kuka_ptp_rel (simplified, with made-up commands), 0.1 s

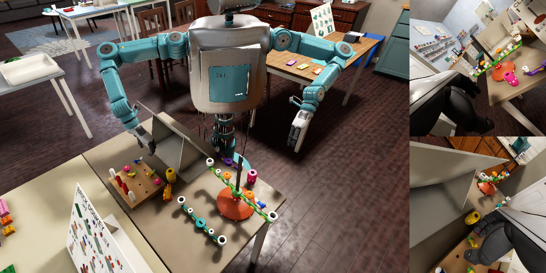R joints 72 88 -93 108 99 -44 -42, 361 -415 900, -11 -16 -98, 59 78 -19, 40, tips 15 19 124, 21 74 125, 4 74 126. L joints 17 78 -42 129 36 -26 31, 400 251 926, 21 -15 -97, -79 56 -26, 59, tips 15 -10 124, 21 -83 125, 4 -84 125. Torso joints 351. Base. Camera 1112 -171 1628, -74 3 -67, 7 100 -3

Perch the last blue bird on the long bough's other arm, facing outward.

R: PTP_REL {A1 -1.72, A2 0.96, A3 -1.21, A4 -2.13, A5 2.61, A6 3.12, A7 -1.82}
R: GRIP(40.3)
L: PTP_REL {A1 0.04, A2 -0.03, A3 -0.03, A4 -0.04, A5 0.06, A6 -0.01, A7 -0.06}
L: GRIP(58.7)
